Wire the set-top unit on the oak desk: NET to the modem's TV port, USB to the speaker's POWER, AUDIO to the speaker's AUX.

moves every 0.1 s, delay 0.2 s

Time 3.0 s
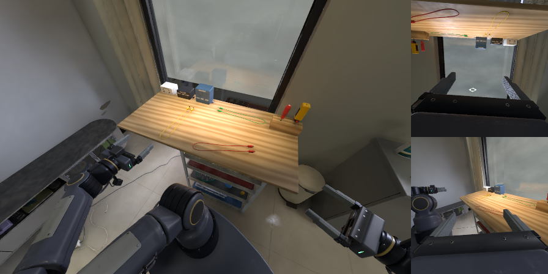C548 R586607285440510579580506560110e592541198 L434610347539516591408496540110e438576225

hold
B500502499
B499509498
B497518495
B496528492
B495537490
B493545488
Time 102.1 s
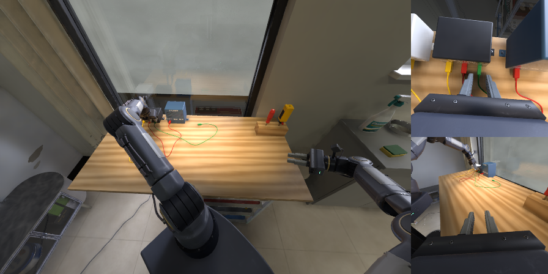C548 R592638342417534543546500589024e614578254 L415658431502590544600499497029e433573336

R444500501 L542485476493472495500
R445500501 L545488482493471496500
R450499500 L548491488494470496500
R458499500 L550493493494470497500
R469499499 L550496497495470498500
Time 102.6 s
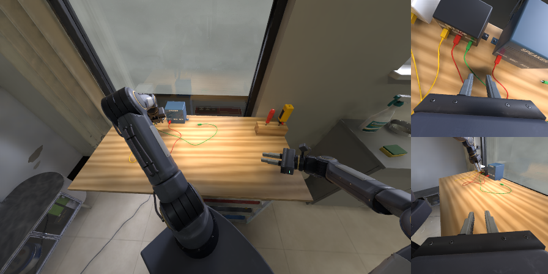C548 R565638343417534543546501589024e607570256 L433651420492594533592495539029e451555334

R477499500 L551498500496469500500e529501516
R486499499 L550500503497469501500
R492499499 L549502506498469501500
L548503509499469501500
L548505511499469503500
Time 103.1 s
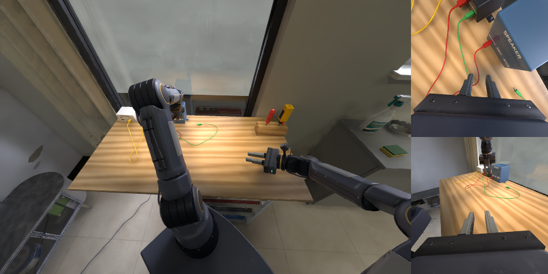C548 R552638344417534543546501589024e604569257 L460650420479596517558498581029e467556343

L546507514499470504500
L545510518500470504500
L539513522501475504500
L533515523501481504500
L523514522501489503500
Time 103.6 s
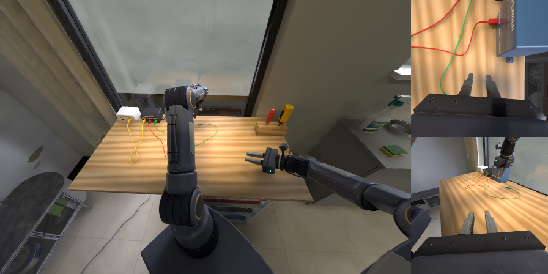C548 R552638344417534543546501589024e604568257 L484654428468595501507501600029e487573357

L514512519
L505508513
L501505507
L500501502
L500500499
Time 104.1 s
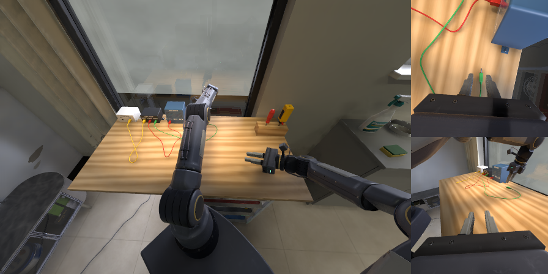C548 R552638343417534543546501589024e604568257 L493661437465594497493501600029e496592364

hold
hold
L500501499
L500504499501499500500
L500511499500497500500
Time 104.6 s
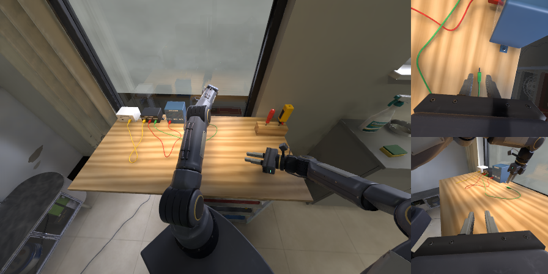C548 R552638344417534543546501589024e604568257 L493662438465594498494500600029e496593364

L500515499500496500500
L500518499500496500500
L500515499
L500512498500498500500
L500509498
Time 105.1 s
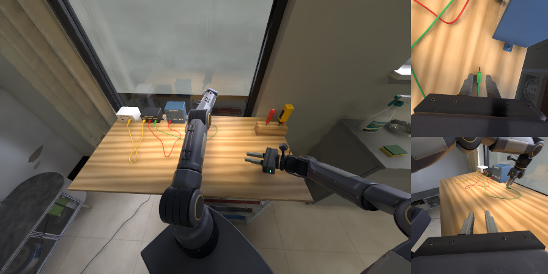C548 R552638344417534543546501589024e604568257 L493670438465594496488500599029e497600365

L500505498
L500502498
L500500498
hold
L500499498501500500471
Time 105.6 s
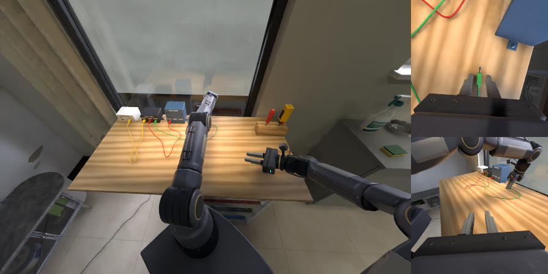C548 R552638344417534543546501589024e604568257 L493673438465594495487500599029e497602366

hold
hold
hold
hold
hold
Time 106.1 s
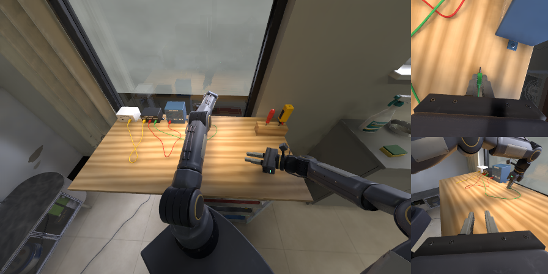C548 R552638344417534543546501589024e604568257 L493673438465594496487500599010e497601365

L500498499
L500495499
L499491498
L499487498
L500486498
L500490498
